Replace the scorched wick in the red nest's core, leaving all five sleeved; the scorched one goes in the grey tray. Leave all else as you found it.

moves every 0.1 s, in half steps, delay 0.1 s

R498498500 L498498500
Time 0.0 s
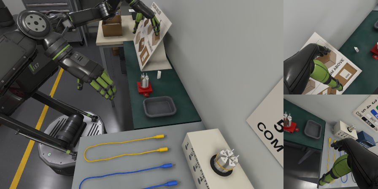C544 R465582341500600501598500482096t515488623i521606624m504606625r487607622l472604602e402561284 L507574443500600500402500518096t515512623i521394624m504394625r487393622l472396602e447566501

Lm500502500
Li498500500m500519499r500511501l500502501
Li496500500m500544485r500542494l502524507
Li495500500m501555462r502563467l506554496
Lm502541456r503551448l507561468
Li498500500m502518469l505539455
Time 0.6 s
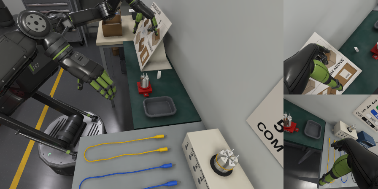C544 R465582341500600501598500482096t515488623i521606624m504606625r487607622l472604602e402561284 L507574443500600500402500518076t515512623i517395624m505447599r488449603l476437606e447566501

Lm501504487l501511465
Lm500501494l500499484
Lm500500495r500499495l500499494
Ll501500497 B500497501
B502488502
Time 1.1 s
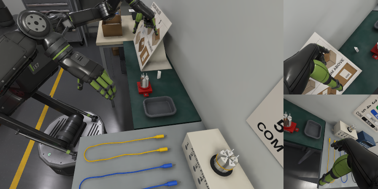C544 R465582341500600501598500482096t515488623i521606624m504606625r487607622l472604602e402561284 L507574443500600500402500518072t515512623i515395624m506456575r490460568l478461561e447566501

B503476505
B505464507
B506455509
B507447511
B508442512
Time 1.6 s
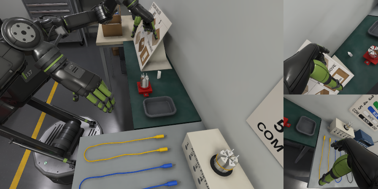C544 R465582325500600501599500484096t515488623i521606624m504606625r487607622l472604602e404562270 L505574428500600500401500515072t515512623i515395624m506456574r490460566l479461560e445566488

B508439512
B508438512
B509439513
B508444512
B507450510
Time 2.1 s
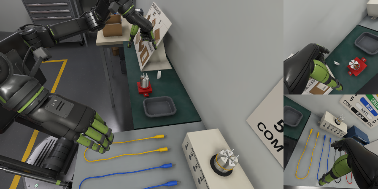C544 R468582297500600501599500489096t515488623i521606624m504606625r487607622l472604602e409561239 L503574401500600500401500511072t515512623i515394624m506456574r490460566l479461560e440566458

B505458508
B504468506
B502480504
B501491502
hold
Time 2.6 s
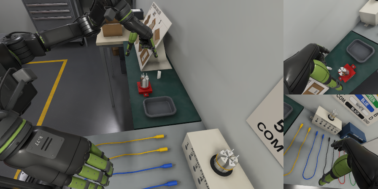C544 R470582281500600501600500491096t515488623i521606624m504606625r487607622l472604602e413561220 L502574386500600501400500508072t515512623i515394624m506456574r490460566l479461560e437566440

hold
hold
hold
hold
hold
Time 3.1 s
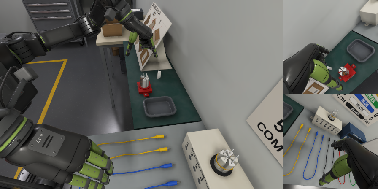C544 R470582282500600501600500491096t515488623i521606624m504606625r487607622l472604602e413561219 L502574387500600500400500508072t515512623i515394624m506456574r490460566l479461560e437566439

hold
L494504501498488500500t500498501i500502501
L490510502498476498500t500492502i500508502m500500499r500500499l500500499
L486514503498472498500t500496501i500504501m500500501
L486514503498472498500t500488503i500510502m500500499r500500499
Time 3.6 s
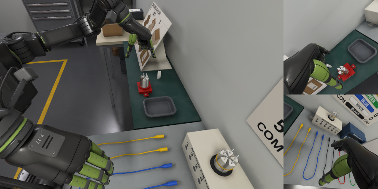C544 R470582281500600501600500491096t515488623i521606624m504606625r487607622l472604602e413561219 L501576387501600499400501497064t515508624i516401626m506456574r490460566l479461559e437567440

L488512502498472498500t500477503i500519502m500500497r500500497l500500498
L488512502498474498500t500498500i500497499m500500501r500500501l500500501
L488512502498474498500i499489497m500500502r500500501l500500501
L488514502498472498500t500510497m500500502
L488512502498472498500t500502498e500494500
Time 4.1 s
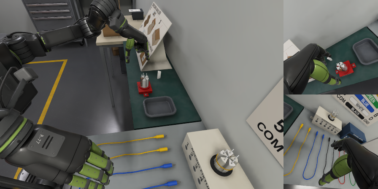C544 R470582282500600501600500491096t515488623i521606624m504606625r487607622l472604602e413561219 L498580388503600497404502471053t515501625i515409628m506456574r490460566l479461560e437568440

L488512502498472498500t500498499i500501498e497480503
L486512503498472498500t500495500i500499499e497482503
L486514503498474498500t500491501i500501500m500500499r500500499l500500499e498486500
L488512502497474497500t500497500i500498499m500501500r499500500l501500500e498478498
L488512502497472497500t500497496i500505496m500500501l501500500e499476496
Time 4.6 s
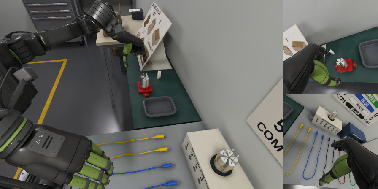C544 R470582281500600501600500491096t515488623i521606624m504606625r487607622l472604602e413561219 L495584388506600495415503447049t515495625i515407627m506456574r490460565l479461559e437565440

L488512502498472498500t500497492i500506493m500500501r500500501l500500501e503482493
L488512501500472498500t500493496i500506498m500499500e503480493
L488512501500474498500t500482494i501516502m500500497r500500498l500499498e502478491
L486512503500474498500t500496492i500503495m500500499r500500499l501500500e502482491
L486512503499472496500t500501491i500500492r500500501e502480491
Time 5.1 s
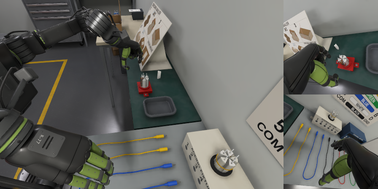C544 R470582281500600501600500491096t515488623i521606624m504606625r487607622l472604602e413561219 L493588389510599496432504426029t516482618i515421624m506456573r490460565l479461559e437559439

L488512502499472496500t499506493i500499485m500500501r500500501l500500501e504480489
L488512502500472498500t500499495i500500493m500500501e505482487
L488514502500472498500t501495496i501503493e505482487
L488512501499474496500i501504497e505480485
L488512501499474496500t500496500i501506497m500500499r500500499l500500499e505482485
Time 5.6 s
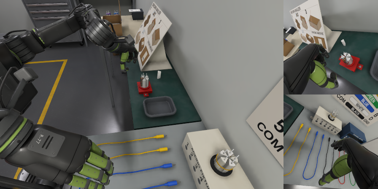C544 R470582281500600501600500491096t515488623i521606624m504606625r487607622l472604602e413561219 L490592390514599498454505411029t516483607i516422609m506457574r490460566l479461560e437554436

L488514502500472498500t500497500i500503500m500500501r500501500l501500500e505480483
L490514502500472498500t500496499i500504499m500500499r500500499e506480480
L492514502499472496500t501488496i502510496m500500497r500499498l500500498e506480480
L492514502501472496500t501498500i501505500m500499500r500499500l500500501e506482480
L492516502502474498500t500500501i500503502m500500501r500500501l500500501e508486478
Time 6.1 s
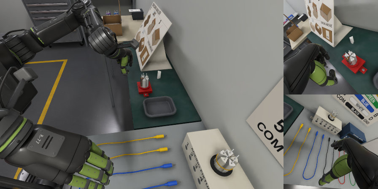C544 R470582281500600501600500491096t515488623i521606624m504606625r487607622l472604602e413561219 L488596390518598502480506402014t516474605i518432605m506456572r490459564l479461558e439549431

L497520503502474498500t501501502i500502503m500500502e510492478
L500522502501472496500e511492475
L504526501499472496500t501496500i501505500e511492473
L513530501500472498500t500495500e512492469
L517532503502476498500e515498466
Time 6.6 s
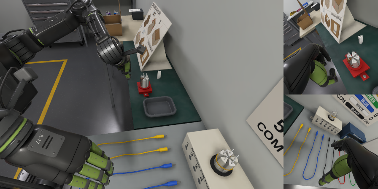C544 R470582281500600501600500491096t515488623i521606624m504606625r487607622l472604602e413561219 L489603391520598508506507400012t518473607i518436608m506456574r490460566l479461560e441546425

L511520502502484498500t500497500e510502479
Lt500498498i500505498m500500499r500500499l500500499e503502493
Lt500499500i499500500m500500501r500500501l501500500
Lt500497498i500504498m500500499r500500499l500500499
Lt500500501i500498501m500500501r500500501l500500501
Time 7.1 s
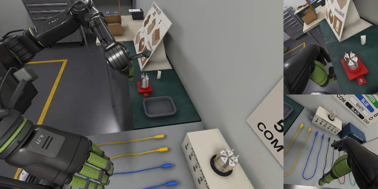C544 R470582281500600501600500491096t515488623i521606624m504606625r487607622l472604602e413561219 L491607391520598510516507401005t518468606i518439607m506457574r490460566l479461559e443546420

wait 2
Lt500501500
L497496503l500500499
hold
L498498500
hold
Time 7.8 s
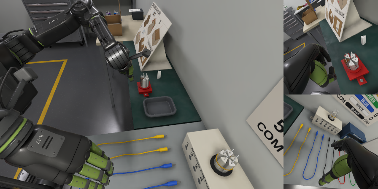C544 R470582281500600501600500491096t515488623i521606624m504606625r487607622l472604602e413561219 L490607391520598510516507401006t518468606i518438608m506457574r490460567l478461559e443546421

L498516500e503498493
L498548500e506502489
L498572500e512518487
L498578500
L498562500
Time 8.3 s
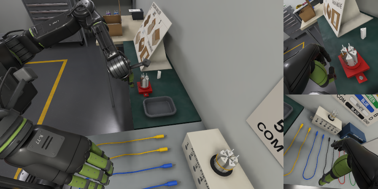C544 R470582281500600501600500491096t515488623i521606624m504606625r487607622l472604602e413561219 L491619391520598510515507401006t518468606i518438608m506457574r490460567l478461559e445547418

L498536502
L498516502
hold
hold
hold
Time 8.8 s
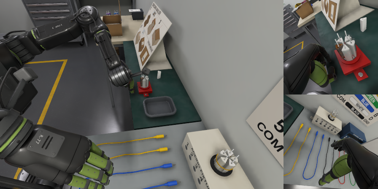C544 R470582281500600501600500491096t515488623i521606624m504606625r487607622l472604602e413561219 L491626391520598510515507401006t518468606i518438608m506457574r490460567l478461559e447553418

L498498500
L498500500
hold
L498500500
L498502500
L498502500
L498502500
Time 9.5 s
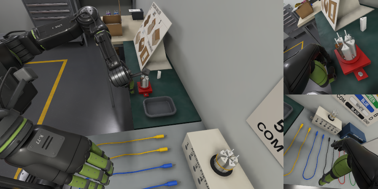C544 R470582281500600501600500491096t515488623i521606624m504606625r487607622l472604602e413561219 L491627391520598510515507401006t518468606i518438608m506457574r490460567l478461559e447553418

hold
L498502502
L498498500
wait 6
L498500502
L498502502
L498498500
hold
hold
hold
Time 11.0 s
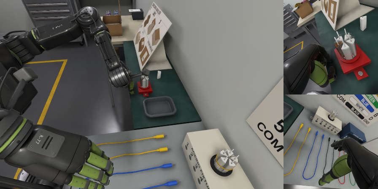C544 R470582281500600501600500491096t515488623i521606624m504606625r487607622l472604602e413561219 L490628391520598510515507401006t518468606i518438608m506457574r490460567l478461559e447553418

hold
hold
hold
L498500502
hold
L498498500
hold
Lt500500501
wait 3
L500462502
L500424502
L505410503500502500500
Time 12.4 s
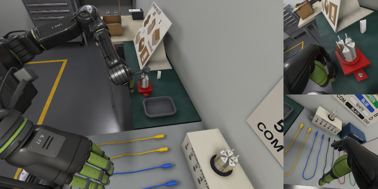C544 R470582281500600501600500491096t515488623i521606624m504606625r487607622l472604602e413561219 L491622391520597510515507401006t518468607i518438608m506457574r490460567l478461559e446552418

L515420503
L532456506500502500500
L544492505e506500482
L534506505500502500500e507502484
L515502503
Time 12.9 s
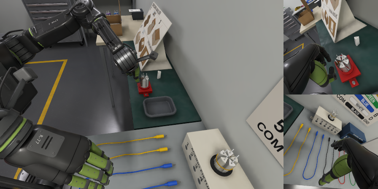C544 R470582281500600501600500491096t515488623i521606624m504606625r487607622l472604602e413561219 L498610392519598510514507401006t518468607i518438608m506457574r490460567l478461559e445546417

L502498502
hold
hold
hold
L502500500
L504500499
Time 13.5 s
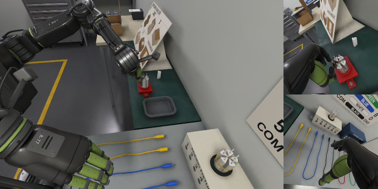C544 R470582281500600501600500491096t515488623i521606624m504606625r487607622l472604602e413561219 L499610392520598510513507401006t518468607i518438608m506457574r490460567l478461559e445546417

L504498499
L502498500
L500498502
hold
hold
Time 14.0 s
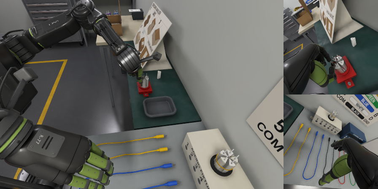C544 R470582281500600501600500491096t515488623i521606624m504606625r487607622l472604602e413561219 L501610392520598510513507401006t518468607i518438608m506457574r490460567l478461559e445546416

L498498500
hold
hold
Lt500495500i500505500
hold
Li501505500
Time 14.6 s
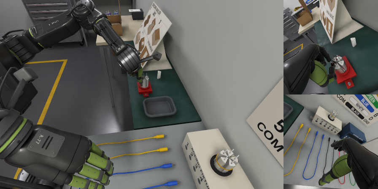C544 R470582281500600501600500491096t515488623i521606624m504606625r487607622l472604602e413561219 L501610392520598510513507401005t518468607i518439608m506457574r490460567l478461559e445546416

Lt500500498i500502498m500500499r500500499
Lt500499498m500500497r500500497l501500498
Li500502498
Li500502499m500500497r500500497l501500498
Lm500500498r500499498l500499498
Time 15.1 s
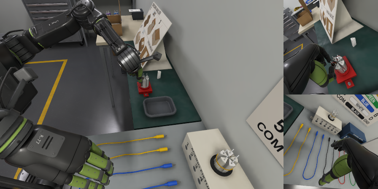C544 R470582281500600501600500491096t515488623i521606624m504606625r487607622l472604602e413561219 L501610392520598510513507401004t517467607i518440608m506456572r490460564l479461558e445546416

hold
hold
L498496500
L498494500
L498488500
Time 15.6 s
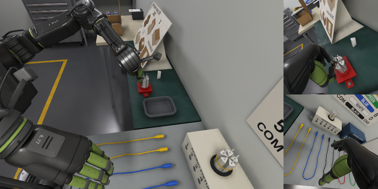C544 R470582281500600501600500491096t515488623i521606624m504606625r487607622l472604602e413561219 L501610392520598510513507401004t517467607i518440608m506456570r490459562l479460556e445546416

L498482502
L498474502
L500472500
L500472500
L498470500
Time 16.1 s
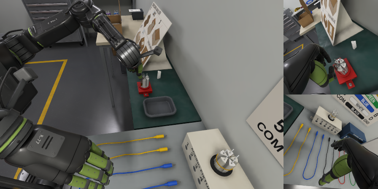C544 R470582281500600501600500491096t515488623i521606624m504606625r487607622l472604602e413561219 L501605392520598509513507401003t517467607i518441608m506456570r490459562l479460556e445544416

L498470500
L498472500
L498472500e492480493
L498470502e490474492
L497468505e490472492
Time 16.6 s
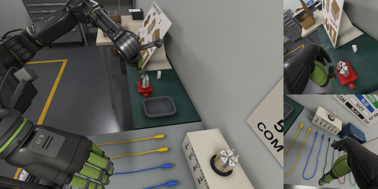C544 R470582281500600501600500491096t515488623i521606624m504606625r487607622l472604602e413561219 L501597392520598509513507401003t517467607i518441608m506457570r490459562l479460556e443540415

L497470507e491478496
L497476513
L494484522
L493492532
L492502539500498500500
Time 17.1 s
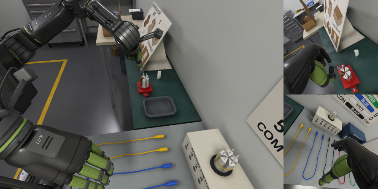C544 R470582281500600501600500491096t515488623i521606624m504606625r487607622l472604602e413561219 L500591396520598509513507401003t517467607i518441608m506457570r490459562l479460556e440535416

L491514537
L493520532
L494526530
L493528526
L493530526500498500500
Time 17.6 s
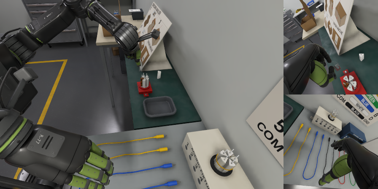C544 R470582281500600501600500491096t515488623i521606624m504606625r487607622l472604602e413561219 L498596405519598510514507401003t517467607i518441608m506457570r490459562l479460556e438537424

L493530524
L493532524
L494530522
L496530519
L495530515
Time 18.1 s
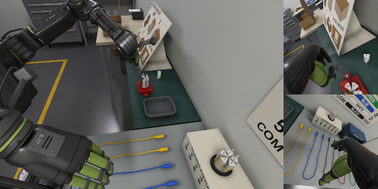C544 R470582282500600501600500491096t515488623i521606624m504606625r487607622l472604602e413561219 L497605411519598510515507401003t517467607i518441608m506457570r490459562l479460556e437542429

L496528511
L497526505
L498524500
L498520500
L498512500
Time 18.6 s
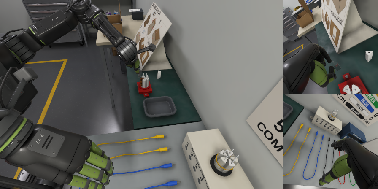C544 R470582281500600501600500491096t515488623i521606624m504606625r487607622l472604602e413561219 L497613413519598510515507401003t517467607i518441608m506457570r490459562l479460556e438546431

L498506500
L498502500
hold
hold
hold
L498502500498500490500
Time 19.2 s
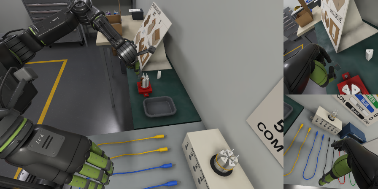C544 R470582281500600501600500491096t515488623i521606624m504606625r487607622l472604602e413561219 L497615413519598510515507401003t517467607i518441608m506457570r490459562l479460556e438547431

L496508501496500482500
L497506503495500487500
L498500500
hold
hold
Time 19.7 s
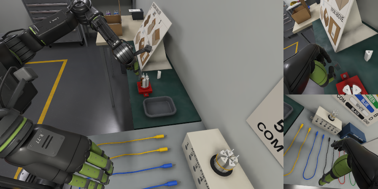C544 R470582282500600501600500491096t515488623i521606624m504606625r487607622l472604602e413561219 L497616413528596507515503401002t517466606i518441607m506457570r490459562l479460556e436548434

Li500501500
Lt500502500i500498500m500500501r500500501l500501501
Lt500506501i499494500m500500502r500500502l500501503
Lt500508501i499491500r500501503
Lm500500502r500500502
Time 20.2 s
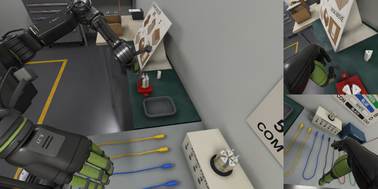C544 R470582282500600501600500491096t515488623i521606624m504606625r487607622l472604602e413561219 L497616413528596507515503401007t517469606i518438607m506457571r490459564l478461558e437548434

Lt500503500m500500502r500500502l501500501
Lm500500502r500500501
hold
hold
L492482500
L489468494502500500500t500499500
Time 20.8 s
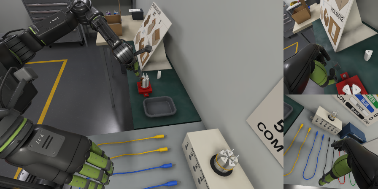C544 R470582282500600501600500491096t515488623i521606624m504606625r487607622l472604602e413561219 L497616413527596507515503401014t518473607i517433607m506457574r490459566l479461559e437548434

L491472467503502503500t500498499i500501500m500500499r500500499l500500499e509482476
L497482435502504508500t500496500i500504501m500500501r499500500l500500501e524484450
L502486422502504508500t500499500i500501500m500500499r500500499l500500499e532490438
L504490423504504507500t500497500i501504500m500500501r500500501l500500501e530496438
L510494441502504508500t500500499i500502499m500500499r500500499l500500499e525500446
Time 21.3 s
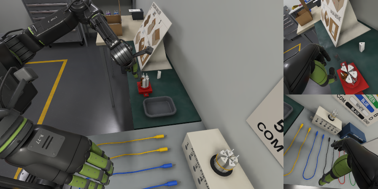C544 R470582281500600501600500491096t515488623i521606624m504606625r487607622l472604602e413561219 L496610399523597509512506401010t518471606i517435608m506457574r490460565l479461559e440544426

L514500460501504506500t500498500i500503500m500500501r500500501l500500501
L512502481t500500499m500500499r500500499l500500499
L509502496t500499500m500500501r500500501l500500501
Li500501500m500500499r500500499l500500499
Lt500500501m500500501r500500501l500500501
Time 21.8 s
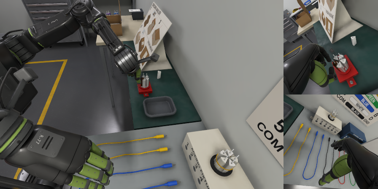C544 R470582281500600501600500491096t515488623i521606624m504606625r487607622l472604602e413561219 L499611392520598509510507401007t518469606i518438608m506457574r490460566l478461559e445545416

L498498502t500500501
hold
L498498500
L492498500
L484500501
L486506511
L494510522
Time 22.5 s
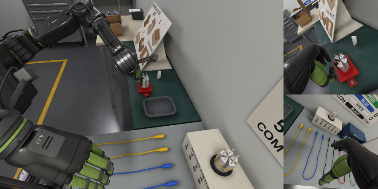C544 R470582281500600501600500491096t515488623i521606624m504606625r487607622l472604602e413561219 L498611392520598509510507401006t517469607i518438608m507457574r490460566l478461560e444545417

L502508518
L506502507
L506498499
L503498493
L494498493
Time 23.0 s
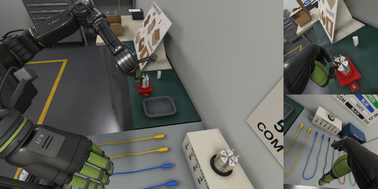C544 R470582281500600501600500491096t515488623i521606624m504606625r487607622l472604602e413561219 L498613395520598509510507401006t517469607i518438608m507457574r490460566l478461560e444546419

L486496493
L494488491
L504482489
L509488492
L508496498
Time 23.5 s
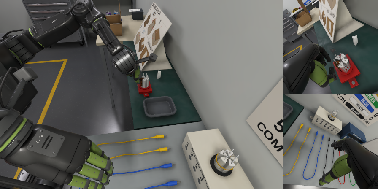C544 R470582281500600501600500491096t515488623i521606624m504606625r487607622l472604602e413561219 L498611392520598509510507401006t517469607i518438608m507457574r490460566l478461560e444545417

L504500501
hold
hold
hold
L500500502500508500500
L502500502500512500500
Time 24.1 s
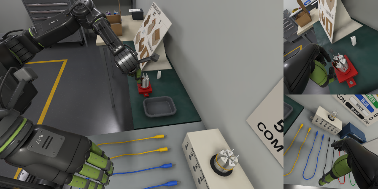C544 R470582281500600501600500491096t515488623i521606624m504606625r487607622l472604602e413561219 L499611392520598509510507401006t517469607i518438608m507457574r490460566l478461560e445545417

L505498503500508500500
L504498501
hold
L500498500
hold
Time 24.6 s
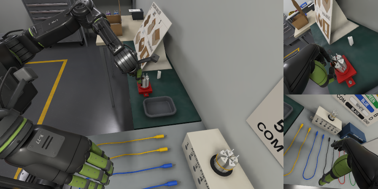C544 R470582281500600501600500491096t515488623i521606624m504606625r487607622l472604602e413561219 L501611392520598508504507400006t517469607i518438608m507457574r490460566l478461560e444545417

hold
L498498502500508500500
L498498502500516500500e492492512
hold
hold
